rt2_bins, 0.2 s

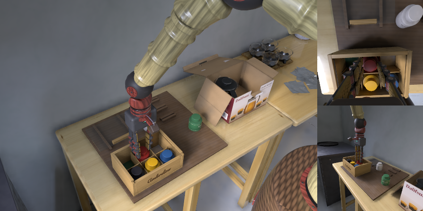R 594 89 840, 0 0 -100, -28 -96 0, 38. Camera 144 580 1640, 45 -58 -67, -78 -62 1

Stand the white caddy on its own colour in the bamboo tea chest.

0 128 128 134 128 128 128 161
